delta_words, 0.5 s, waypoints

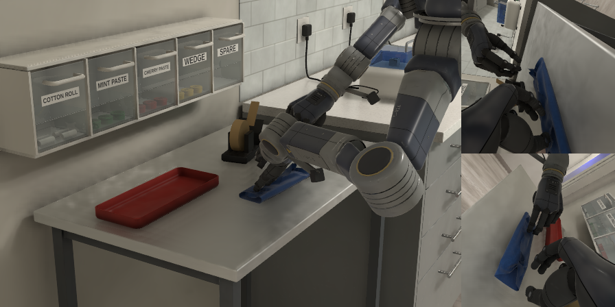R 159 513 1616, -33 94 12, -65 -13 -75, 27, tips 15 26 124, 23 68 126, 6 68 125, -10 41 66, -21 40 59. L 68 554 1476, -45 81 37, -48 13 -87, 26, tips 15 -26 124, 24 -67 125, 6 -68 125, -10 -40 66, -22 -39 60. Base. Camera 1443, 0 31 95, 100 1 0

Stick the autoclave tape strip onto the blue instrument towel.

R up 1 tipaway 0 open 1t500498500i500503501m500498499r500500500l500500500 L left 1 down 1 tipaway 0 open 1t500500500i501500500m500500500r500500499l500500500 B500500500
